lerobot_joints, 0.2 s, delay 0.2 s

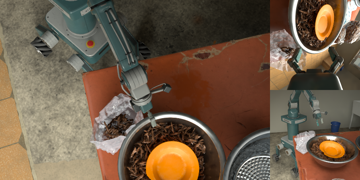R joints 20 39 79 0 25 91, 688 -245 244, 55 -21 -81, 76 -28 59, 70. Camera 786 -439 1373, -18 20 -96, 74 67 0
{"j1.pos": 20.2, "j2.pos": 39.4, "j3.pos": 79.3, "j4.pos": -0.2, "j5.pos": 25.1, "j6.pos": 90.5, "grip.pos": 100}

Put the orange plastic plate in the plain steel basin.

{"done": true}
